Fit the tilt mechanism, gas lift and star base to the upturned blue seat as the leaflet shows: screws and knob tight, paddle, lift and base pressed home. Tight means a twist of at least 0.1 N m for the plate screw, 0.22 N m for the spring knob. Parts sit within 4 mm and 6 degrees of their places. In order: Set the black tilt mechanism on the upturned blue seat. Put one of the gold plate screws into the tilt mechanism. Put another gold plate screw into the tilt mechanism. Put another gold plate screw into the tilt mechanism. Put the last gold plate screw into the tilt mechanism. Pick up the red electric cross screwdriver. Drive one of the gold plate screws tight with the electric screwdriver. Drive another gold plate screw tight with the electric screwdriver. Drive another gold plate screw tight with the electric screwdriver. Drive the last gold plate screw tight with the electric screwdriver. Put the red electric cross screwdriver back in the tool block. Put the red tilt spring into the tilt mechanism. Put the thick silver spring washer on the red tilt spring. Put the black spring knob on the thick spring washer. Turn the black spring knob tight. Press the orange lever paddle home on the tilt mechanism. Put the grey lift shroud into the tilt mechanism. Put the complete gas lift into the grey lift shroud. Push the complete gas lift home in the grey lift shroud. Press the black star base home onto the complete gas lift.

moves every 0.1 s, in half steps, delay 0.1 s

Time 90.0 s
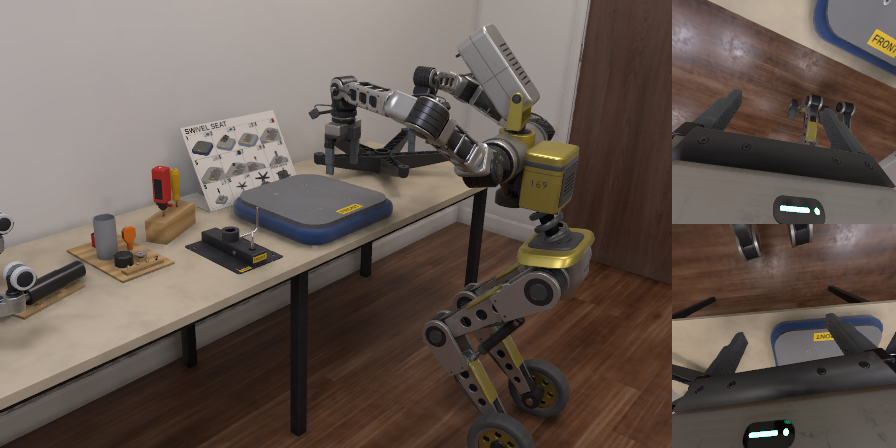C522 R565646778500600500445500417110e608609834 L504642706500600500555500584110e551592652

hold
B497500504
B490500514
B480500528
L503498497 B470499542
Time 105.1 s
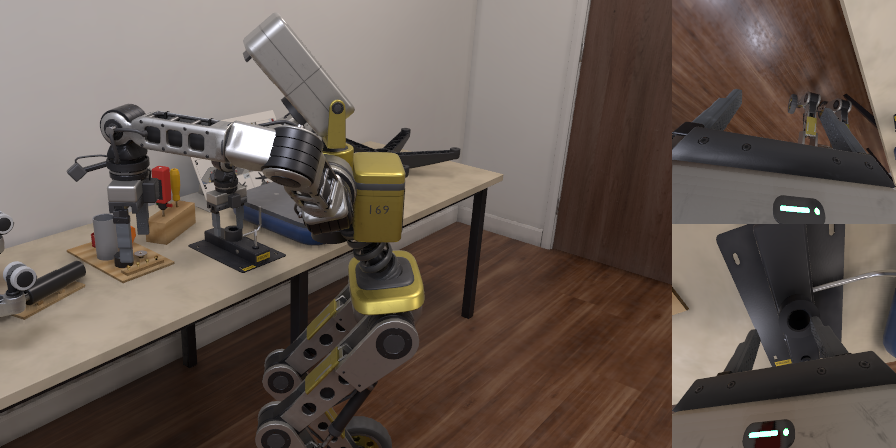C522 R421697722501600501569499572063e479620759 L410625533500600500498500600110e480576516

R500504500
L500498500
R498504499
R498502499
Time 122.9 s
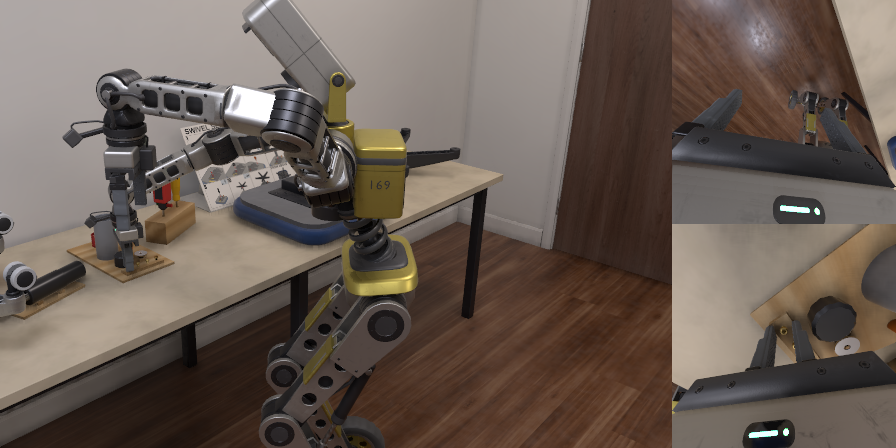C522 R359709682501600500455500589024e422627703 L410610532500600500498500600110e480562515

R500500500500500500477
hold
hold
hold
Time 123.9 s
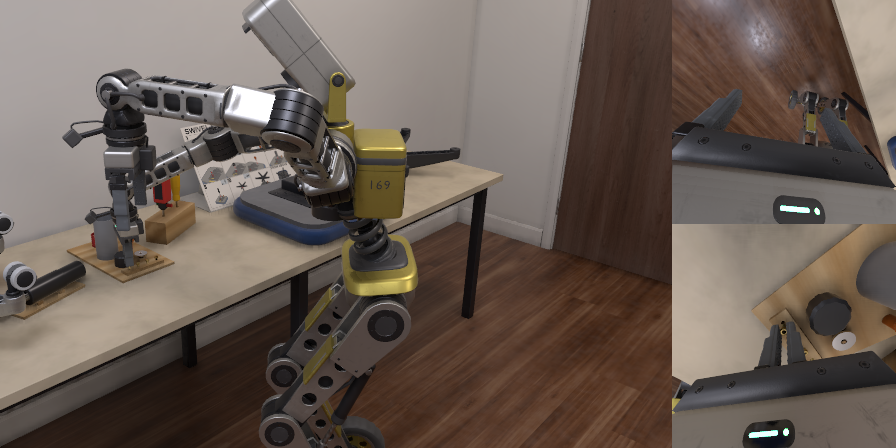C522 R361704683500600500458500591009e423623709 L410610532500600500498500600110e480562515

R567468548500526500500
R582476555498530499500
R588482558498532499500e558468592
R588484560498534499500
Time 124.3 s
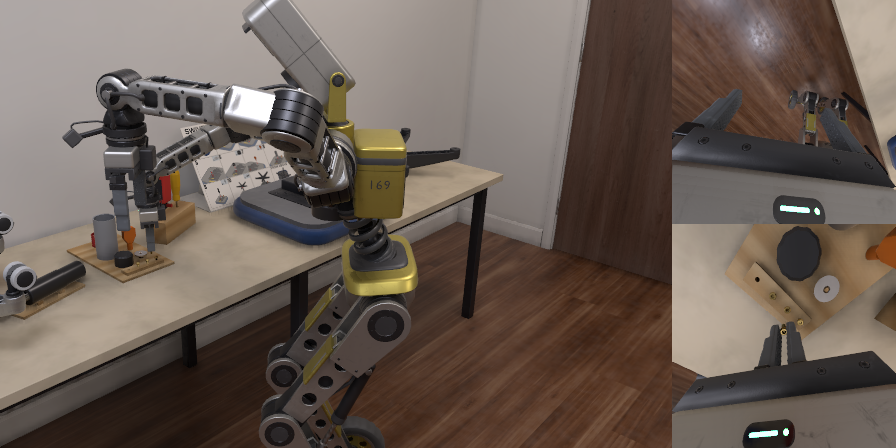C522 R377698695500600500479500598009e434616731 L410611532500600500498500600110e480563515

R588486560500534497500
R588488560500534497500
R588490560500534500500
R587490562500534500500
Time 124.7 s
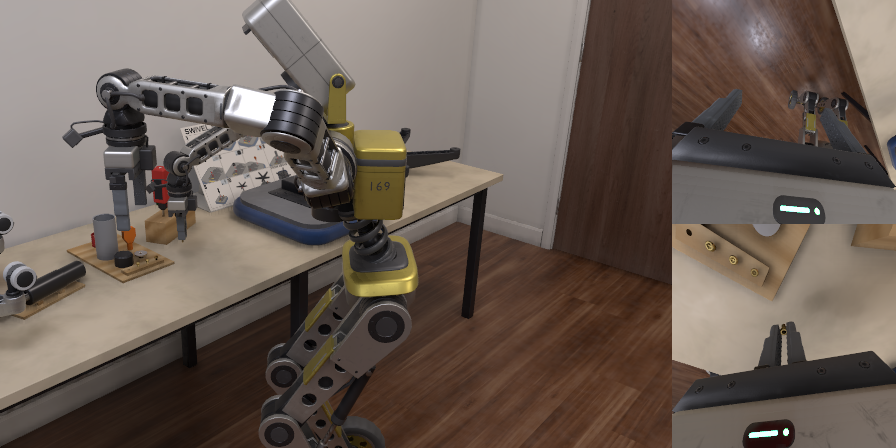C522 R397695709500600500505500600009e451612747 L410610532500600500498500600110e480563516

R588490560500532497500
R588492560500532497500
R588492563501534498500
R589490562500534500500
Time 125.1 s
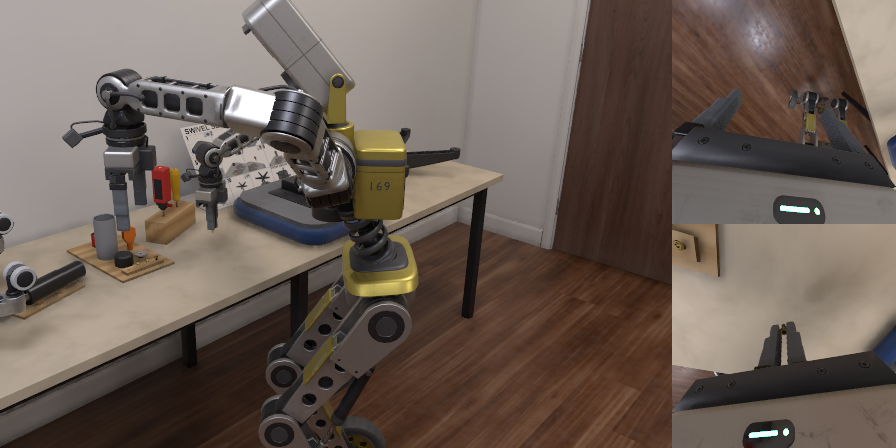C522 R416693723500600500530500595009e473610757 L410610532500600500498500600110e480563515

R588488560500532500500
R587490562501534498500
R587490562500534497500
R587490562498532499500
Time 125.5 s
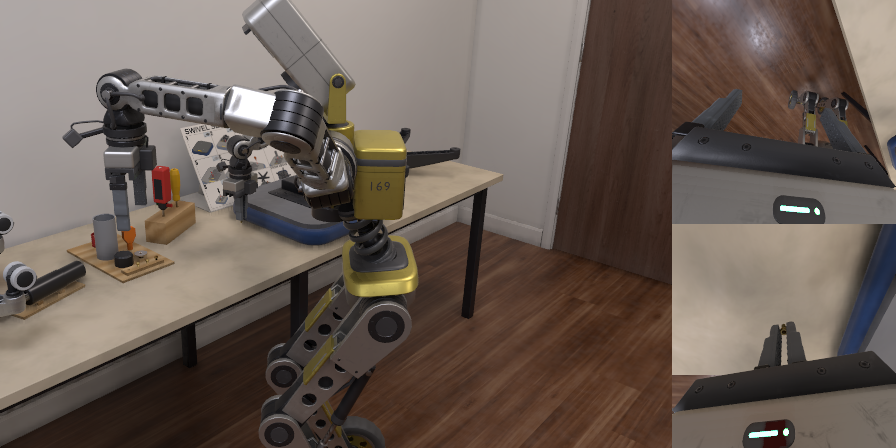C522 R435691737500600499554500584009e497607759 L410610532500600500498500600110e480563515

R587490562500532500500
R586490559500534500500e600490473
R586490559500534500500e595490466
R587490562500534500500e587486461
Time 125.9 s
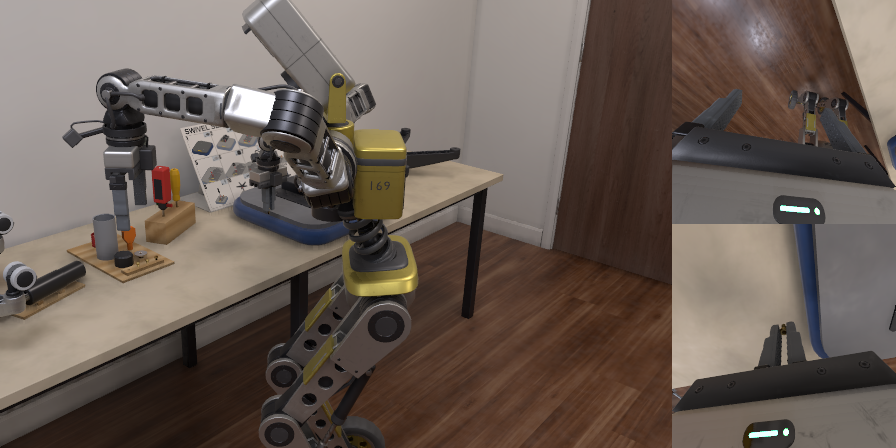C522 R454688750500600499573501568009e520604754 L410610532500600500498500600110e480562515

R588490563501534498500e575488459
R588490560501532498500e569490457
R588490560500532500500e562492456
R587490562500534500500e551492460
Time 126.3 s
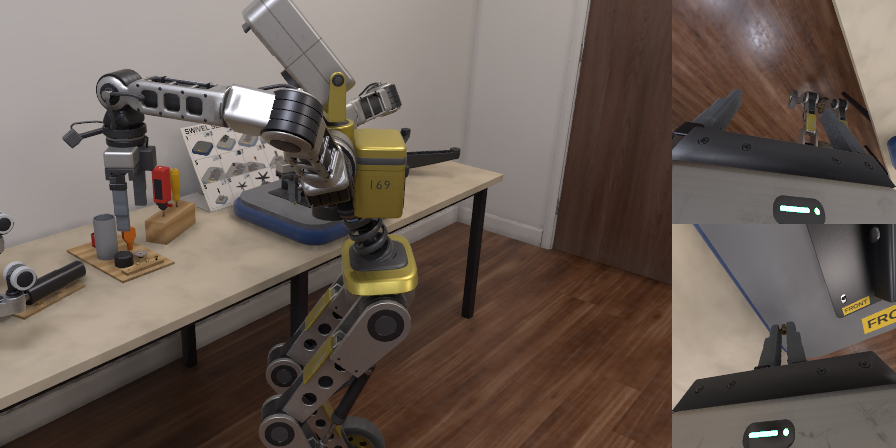C522 R473686764500600499588501548009e536602744 L410610532500600500498500600110e480562515

R581494557501532498500e540496466
R571500549500526497500
R545516531498516499500
R518528513500508500500
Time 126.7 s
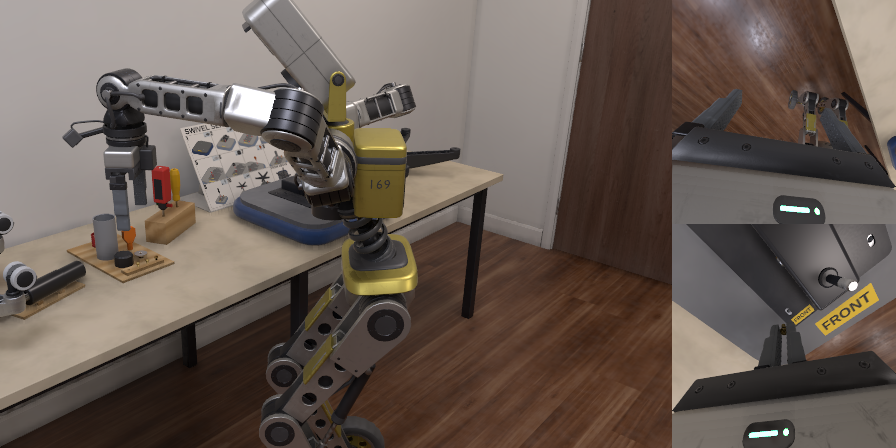C522 R488687775500600499596500529009e543602739 L410610532500600500498500600110e480562515

R500520503
R499506502
hold
hold
R500504500
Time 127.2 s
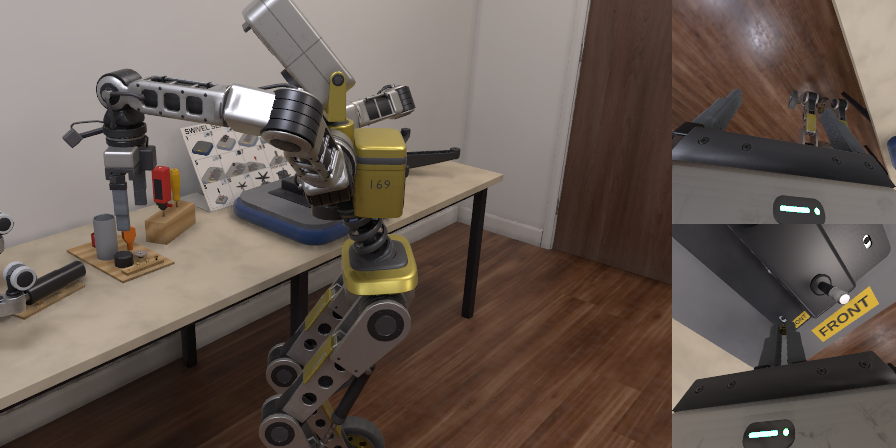C522 R488689775500600499596500528009e542602740 L410610532500600500498500600110e480562515

R500510500
R499516502
R497520503
R499520502
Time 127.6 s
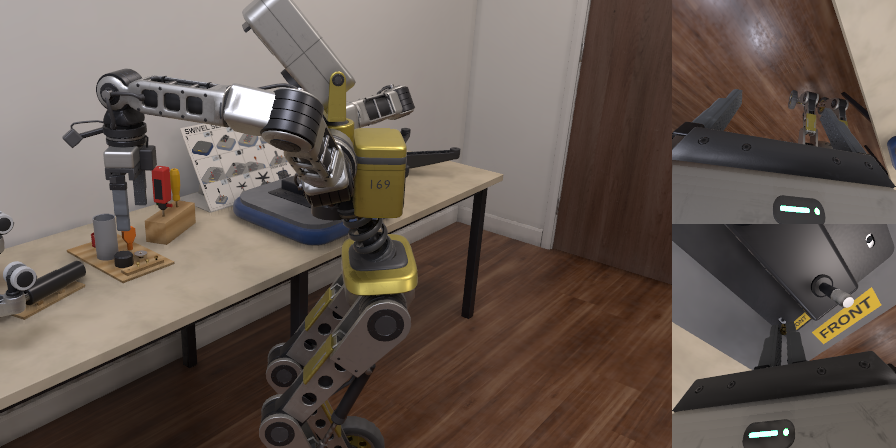C522 R488692775500600499596500528009e541603741 L410610532500600500498500600110e480562515

R500520500
R500518500
R500516500
R500510500e500510500
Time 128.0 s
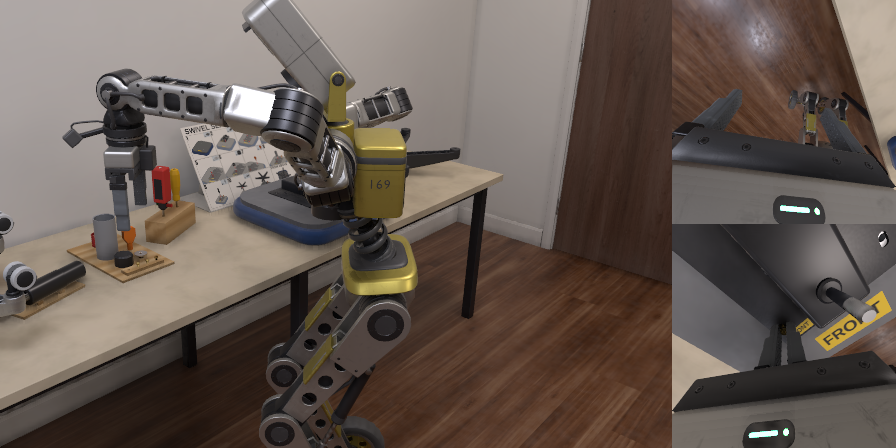C522 R488696775500600499596500528009e540605742 L410610532500600500498500600110e480562515

R500506500
hold
hold
hold
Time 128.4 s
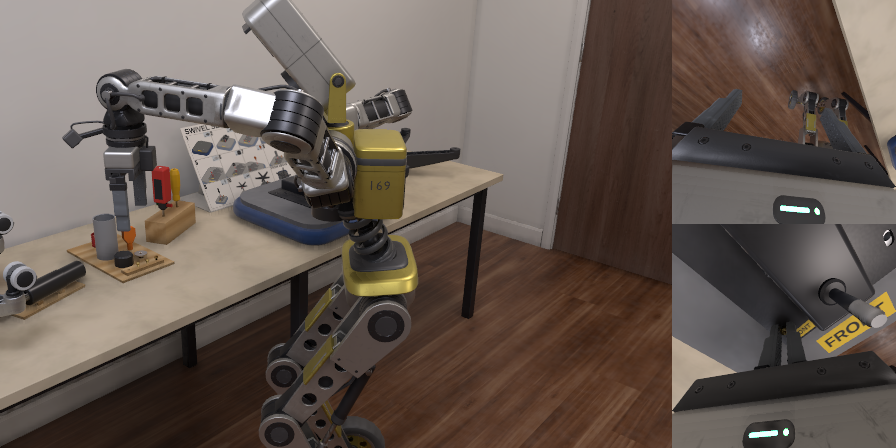C522 R488697775500600499596500528009e540605742 L410610532500600500498500600110e480562515

R502506501500500500515
hold
hold
hold
R498500499
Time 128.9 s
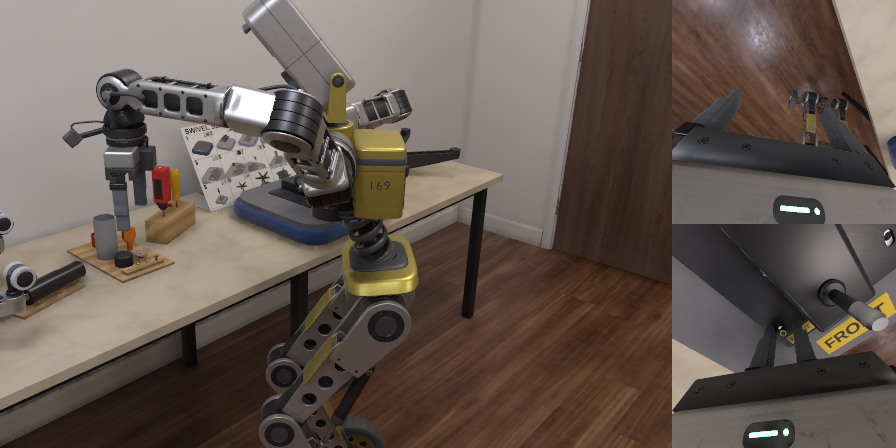C522 R488697775500600499596500528024e540606742 L410610532500600500498500600110e480562515

R498490499
R497476497500498500500
R485468490500494500500
R469468478500488500500
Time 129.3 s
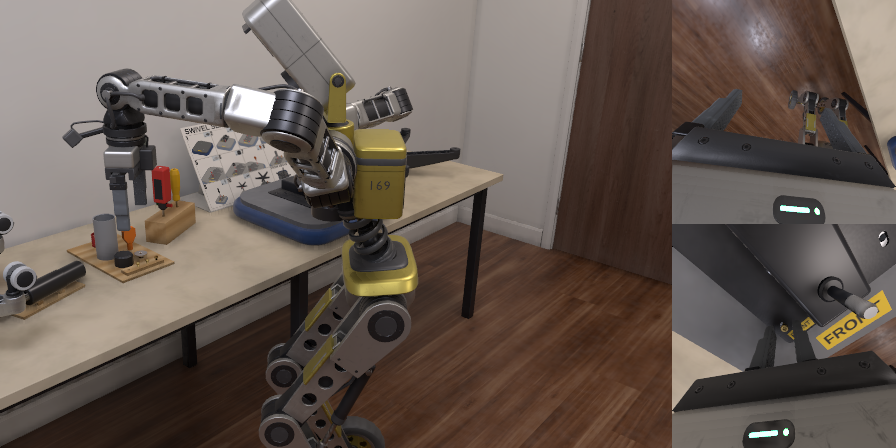C522 R487693774500600499595500530024e541604741 L410610532500600500498500600110e480562515

R443480461500480500500e481498515
R422496446500472500500e464504529
R409504440500468500500e450506539
R411506438500468500500e441510541
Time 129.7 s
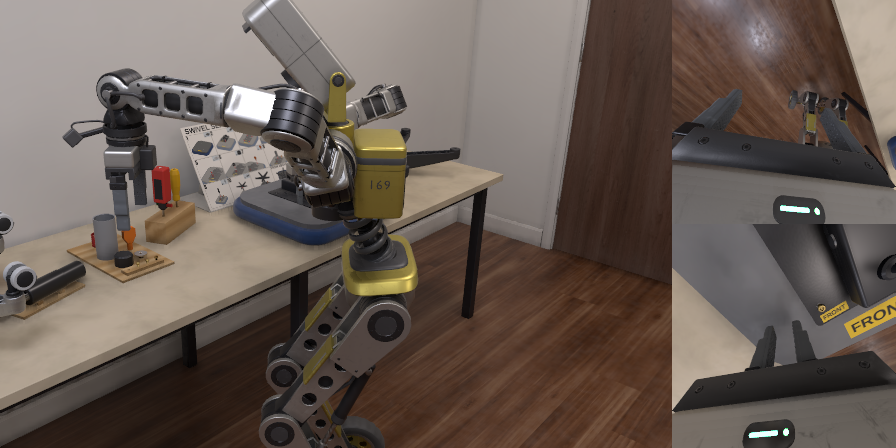C522 R471691763500600499588500548024e533603747 L410610532500600500498500600110e480562515

R411504438500468500500e436514540
R411504438500468500500
R411504438499468502500
R411504438499468502500
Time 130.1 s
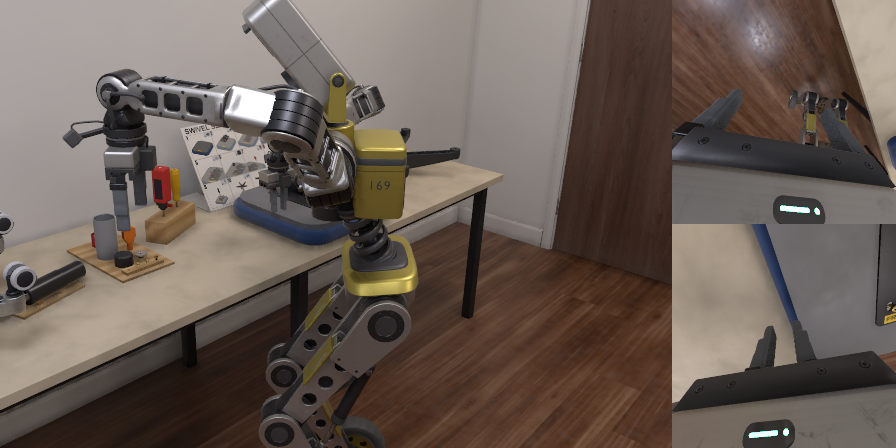C522 R452692749501600499573500568024e517606755 L410610532500600500498500600110e480562515

R411504438500468500500
R411506438500468500500
R412506440500468500500
R411504438500468500500
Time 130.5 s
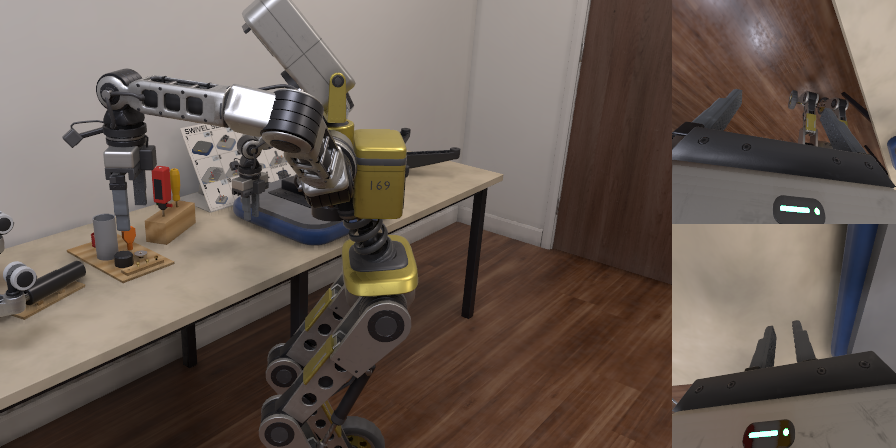C522 R432693736501600500554500584024e493608759 L410610532500600500498500600110e480562515

R411502438499468502500
R411504438499466502500e388502485
R411504438499468502500
R409502440502468501500
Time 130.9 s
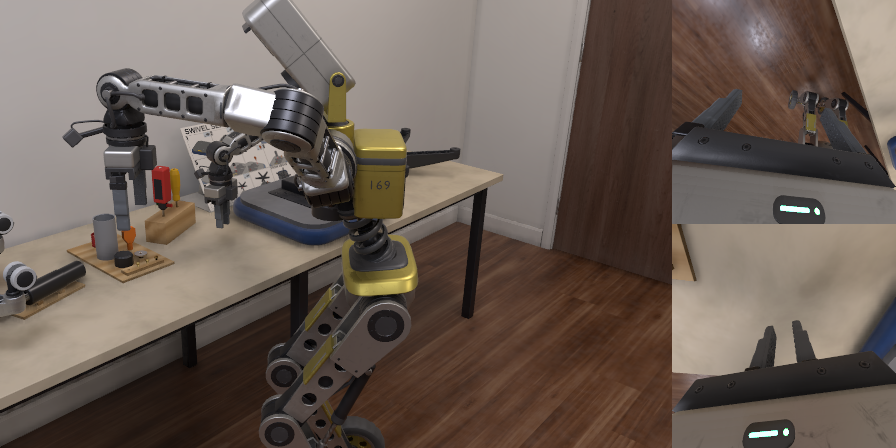C522 R412694722501600499532500595024e468609756 L410610532500600500498500600110e480562515

R412506440500468500500
R411504438499468502500
R411504438499468502500
R411504438502468501500
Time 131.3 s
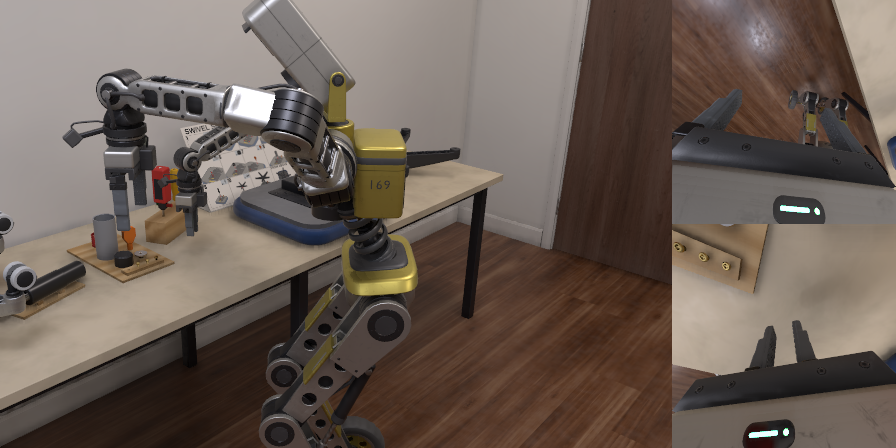C522 R393695708501600499507501600024e447611745 L410610532500600500498500600110e480562515

R411504438502468501500
R411504438499468502500
R415504442499468502500
R420504446500472503500
